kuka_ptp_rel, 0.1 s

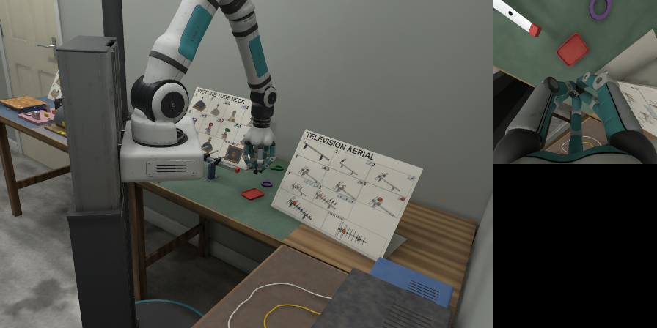R joints -31 22 131 -1 26 97, 396 197 139, 1 -1 -100, 42 -91 1, 15, tips 0 -11 146, 18 -6 146, 7 16 144, -7 16 144, -17 -6 146. Torso joints 697. Base. Camera 52 -974 676, 23 89 -40, 97 -22 7

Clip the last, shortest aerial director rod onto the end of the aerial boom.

PTP_REL {A1 -3.39, A2 0.20, A3 -0.63, A4 0.46, A5 0.79, A6 -0.23}
GRIP(21.4)
